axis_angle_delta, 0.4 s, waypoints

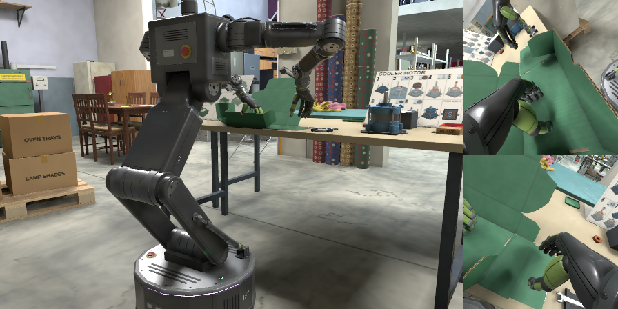R 438 -273 849, -6 30 -95, 99 -12 -10, 65, tips 15 7 124, 21 87 125, 4 87 125, -12 88 122, -28 89 109. L 474 -11 799, 1 6 -100, -2 100 6, 57, tips 15 -11 125, 21 -83 125, 4 -82 125, -13 -83 122, -28 -85 109. Base. Camera -1125 -916 968, 83 53 -18, 54 -84 -1

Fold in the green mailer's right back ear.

right position: 7.7 0.8 -2.2; rotation: -0.68 0.72 0.12 8.8; gripper: 6.5; thumb: 0.0 0.0 0.0; index: 0.0 0.0 0.0; middle: 0.0 0.0 0.0; ring: 0.0 0.0 0.0; little: 0.0 0.0 0.0
left position: -0.2 0.4 -1.7; rotation: 0.99 0.15 -0.01 2.7; gripper: 6.3; thumb: 0.0 0.0 0.0; index: 0.1 -1.2 0.1; middle: 0.0 -0.1 0.1; ring: 0.0 0.0 0.0
base: 0.0 0.0 0.0
